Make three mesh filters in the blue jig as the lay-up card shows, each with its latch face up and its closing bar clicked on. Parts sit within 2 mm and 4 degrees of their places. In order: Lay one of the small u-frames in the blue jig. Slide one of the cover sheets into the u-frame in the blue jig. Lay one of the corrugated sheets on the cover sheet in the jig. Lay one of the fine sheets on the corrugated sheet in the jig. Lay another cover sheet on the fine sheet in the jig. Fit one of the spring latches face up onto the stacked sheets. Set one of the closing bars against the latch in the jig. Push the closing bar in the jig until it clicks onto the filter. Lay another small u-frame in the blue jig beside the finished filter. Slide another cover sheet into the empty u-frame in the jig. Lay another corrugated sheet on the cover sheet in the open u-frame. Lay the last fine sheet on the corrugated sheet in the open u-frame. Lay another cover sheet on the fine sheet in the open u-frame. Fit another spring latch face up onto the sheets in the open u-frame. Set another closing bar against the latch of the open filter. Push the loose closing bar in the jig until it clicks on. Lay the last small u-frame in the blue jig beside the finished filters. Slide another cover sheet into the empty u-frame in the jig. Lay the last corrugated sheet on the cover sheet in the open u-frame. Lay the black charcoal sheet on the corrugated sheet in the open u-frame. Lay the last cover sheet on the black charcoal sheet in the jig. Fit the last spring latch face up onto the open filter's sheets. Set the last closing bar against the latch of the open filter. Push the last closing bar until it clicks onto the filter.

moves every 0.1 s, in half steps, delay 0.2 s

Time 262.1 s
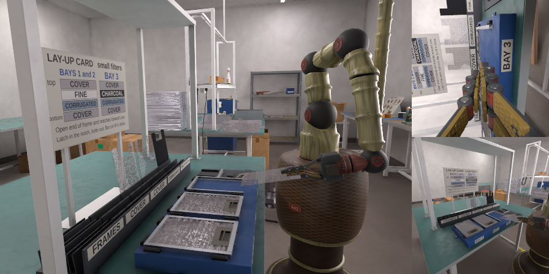C510 R576581479403513522513599497000e635472495

R519540497502508512500
R510526499503506508500
R504512503
Re523490429
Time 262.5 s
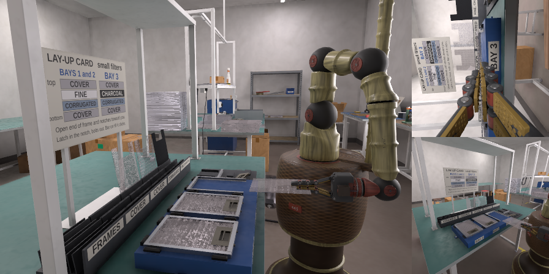C510 R580590478404502527502600500000e640486484

hold
Re522484432
hold
hold
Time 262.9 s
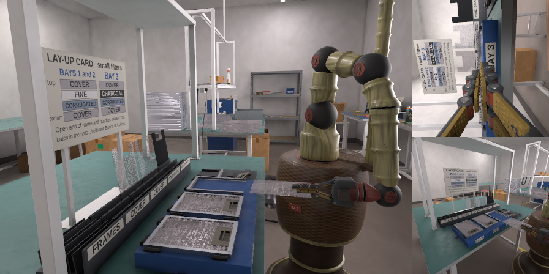C510 R580590478404502527502600500000e640487484

R498498502
hold
hold
Re522484431
Re522484431
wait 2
R491498505
R483500508500498500500
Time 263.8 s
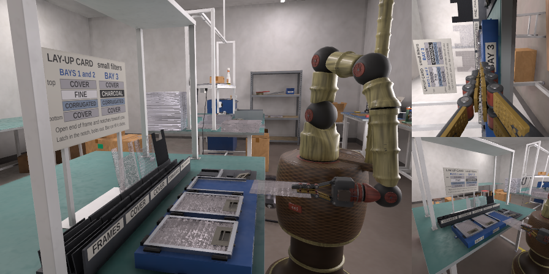C510 R580590478404502528502600500000e640487483

R480502509
R483502508
R485500504
R485498504
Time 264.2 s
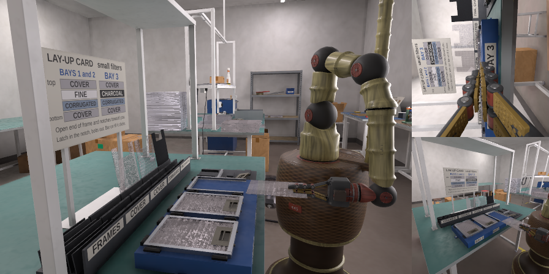C510 R576591479404502527502600500000e637488483

R488496500
R488496498
R486496500498498500500
R483498506
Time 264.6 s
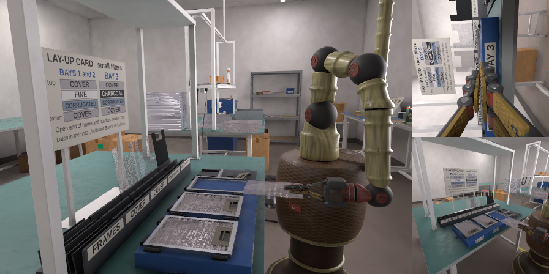C510 R573591479404502527502600500000e635487483

R478498513500494500500
R471498518500492502500
R462500523500490502500
R456502522
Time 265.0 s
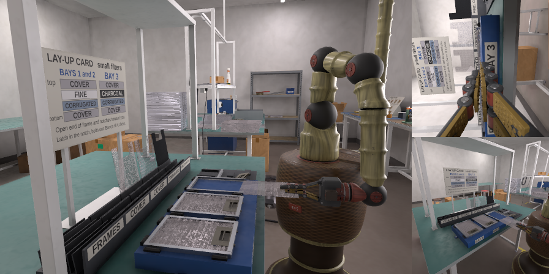C510 R568591481403501523501600499000e633487484

R452502521500496500500
R451502517
R458500514500498502500
R464498511
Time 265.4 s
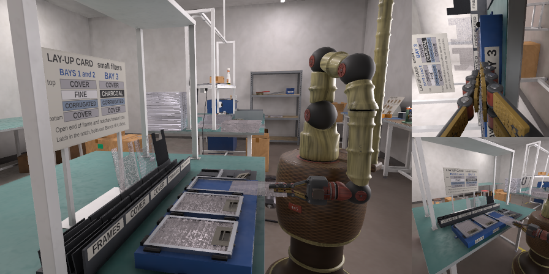C510 R559592485402501520501600500000e626487484

R475496508
R483496506
R492496503
hold
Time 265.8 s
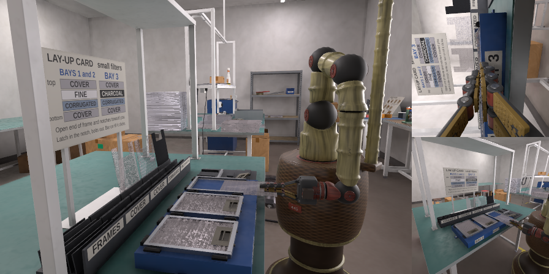C510 R553592486402501520501600500000e621488485

hold
hold
R501498504500500500510
hold
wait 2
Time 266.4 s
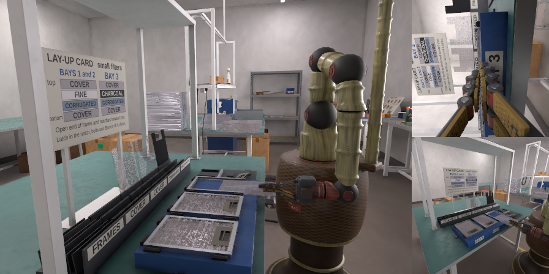C510 R552592486402501520501600500000e621488485

hold
hold
hold
hold
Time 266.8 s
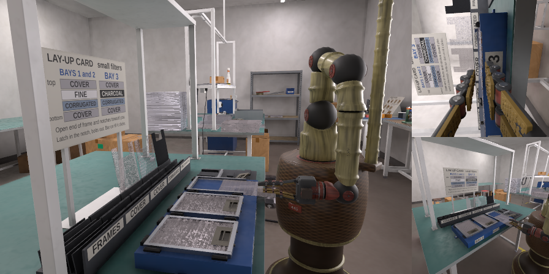C510 R552592486402501520501600500016e621488485

R516498498
R535498495
R556496490
R567492488500500498500
R567470488499502492500
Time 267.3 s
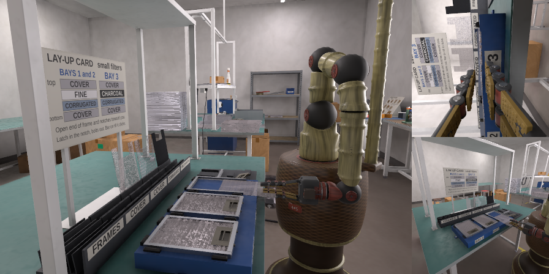C510 R557592485402501520501600500016e626488484

R554440492496502483500
R520412501494502471500
R482396510493504463503
R443404520494506461500
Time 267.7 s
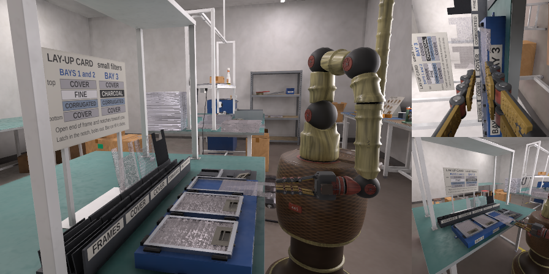C510 R569582483403513520513599498016e632471495

R415424526494508461504
R405442528495508463500
R407448529495506465500
R409452529497504467504
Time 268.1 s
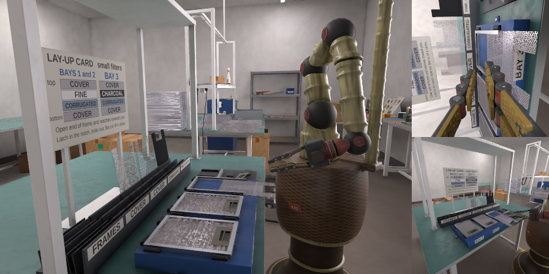C510 R556567486410539522538592493016e622446524

R409452529497504467500
R407454529497504467500
R403452530495504465500
R398452534493504465500
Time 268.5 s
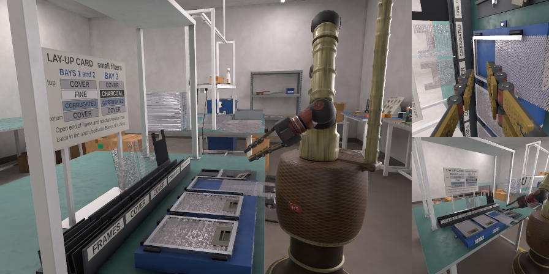C510 R535557493426563524562577488021e622437538

R395452537493502465500
R393454539491502466503
R391456543489500466500
R392458545489500466500
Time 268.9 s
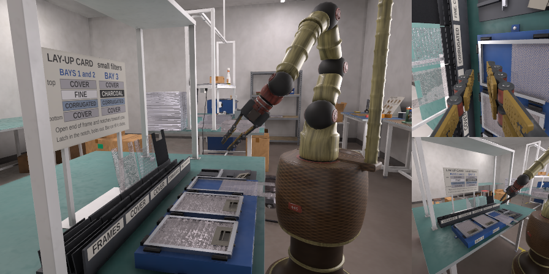C510 R516549499444580522579559483021e618429536

R392460547489498468500
R390464549489496468500
R388468548488496470500
R386474546488496472500
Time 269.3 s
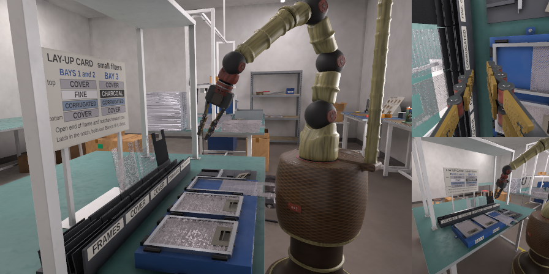C510 R490540510470595512592532479024e599426532

R384482544490498474500
R384490544491498478500
R385498540492498483500
R388502536496498485500
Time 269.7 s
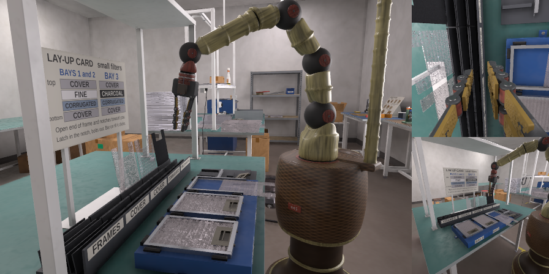C510 R468537518488599504597513478024e571435533

R401506530498500488500
R418508524499500492500
R439508517501500496500
R460504510500500500500
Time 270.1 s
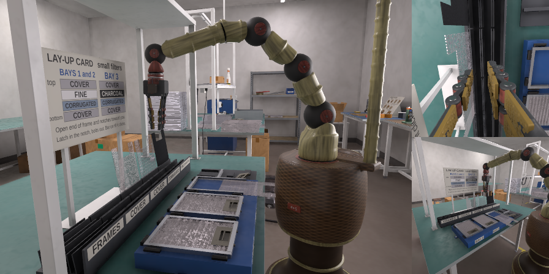C510 R443539527501600500598499479024e547451535

R479500505
Re480508499
Re486502496
hold
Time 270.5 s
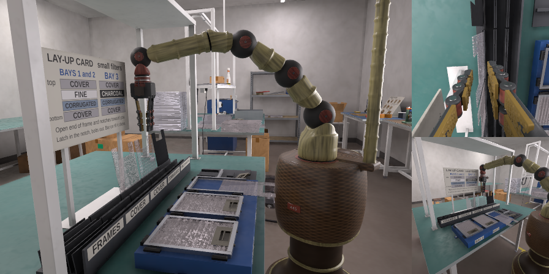C510 R437540529502600499598498479024e541456536

R502498498500500500500
hold
hold
R504504499
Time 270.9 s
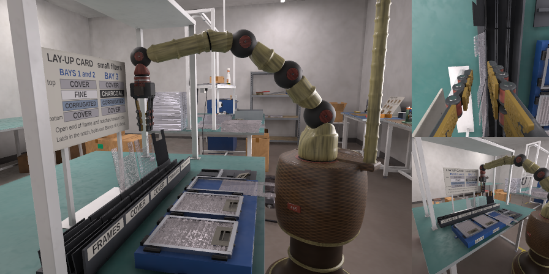C510 R437540529502600499598498479024e540456536

R503518496
R503538492e483514493
R501556490500500500497
R501564490
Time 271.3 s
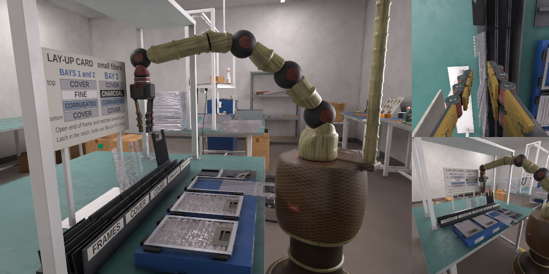C510 R437544528502600499598498479024e540457535

R505566493500500500476
R505550497
R504532499
R504518501
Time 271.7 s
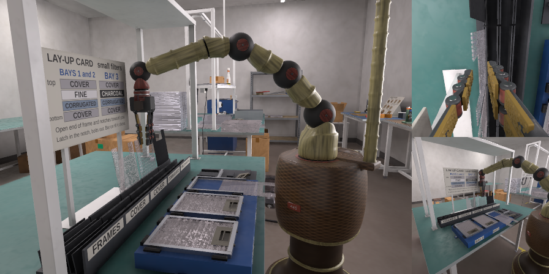C510 R437558526502600499598498479024e537460534

hold
hold
hold
hold
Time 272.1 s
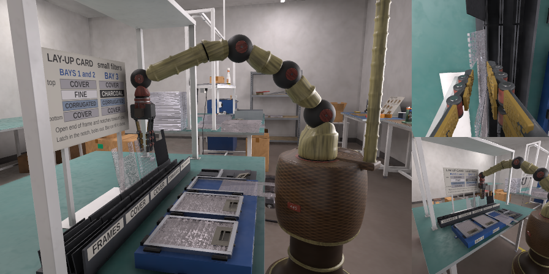C510 R437561526502600499598498479016e537461534

hold
hold
hold
R500486500
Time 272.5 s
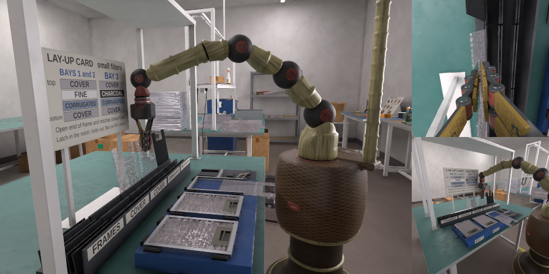C510 R437561526502600499598498479003e537461534

R498476502
R496468501501500504500
R496466501
R496460501
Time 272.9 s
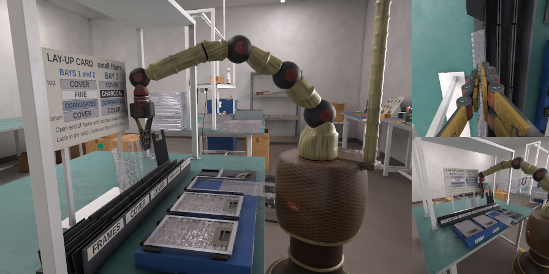C510 R437558526504600499598496479002e536461535

R494454501
R494446501
R496440501
R510434499501500506500
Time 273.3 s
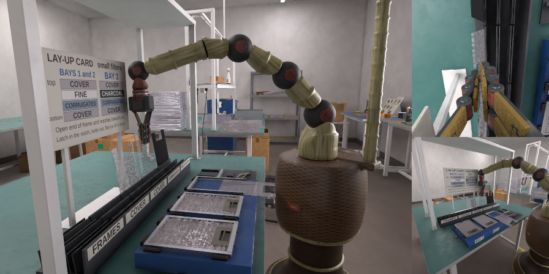C510 R436551527504600499598496479002e537460535

R533434493501500504500
R567450486503500508500
R598472480503500510500
R621486477502500512500
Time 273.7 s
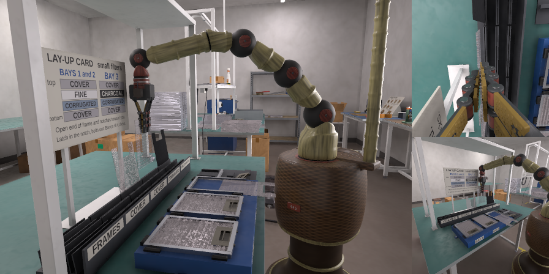C510 R439538526500600500598500479001e547450534

R627490474502500512500
R627496472504500515500
R626502468506500517500
R623510463509502524500
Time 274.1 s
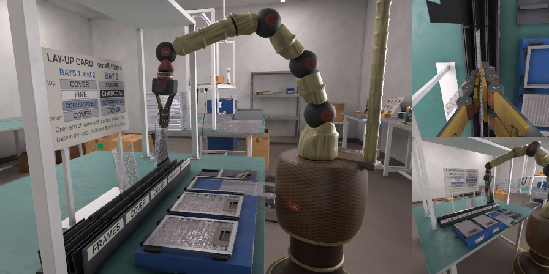C510 R467536520487599503597513479001e574432533

R620518457512504530500
R614524452513504534500
R610526451513502534500
R604526453511502532500
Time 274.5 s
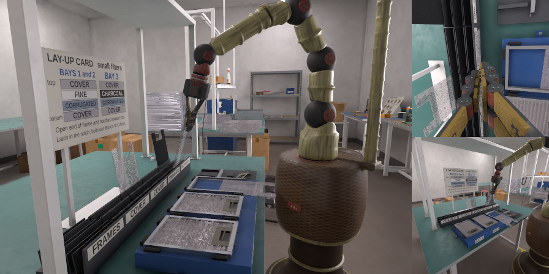C510 R492540510466593512591536479001e602424533

R599526456509504532500
R599530460509504532500
R601532462509502534500
R599534462509502534500
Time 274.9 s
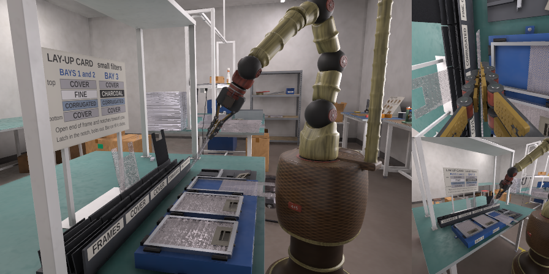C510 R513546500444580521579559483001e618426536

R596538464507502533500
R594542467507500533500
R593546469505498533500
R595548472505498533500
